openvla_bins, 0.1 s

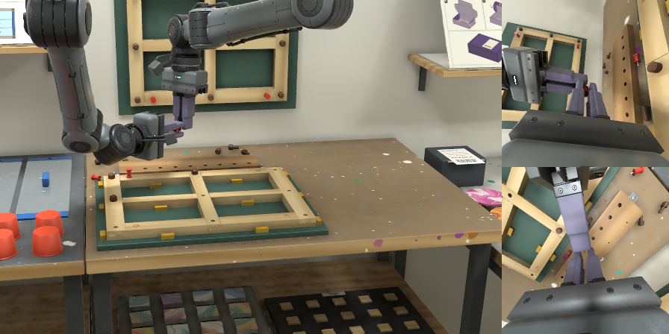R -154 -100 1721, -6 96 26, -85 -18 49, 11. L -169 -85 1698, 52 -19 83, -6 96 26, 11. Base. Camera 608, 2 -94 -33

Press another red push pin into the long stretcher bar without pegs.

128 128 128 128 128 128 56 128 128 128 128 128 128 0 128 128 128
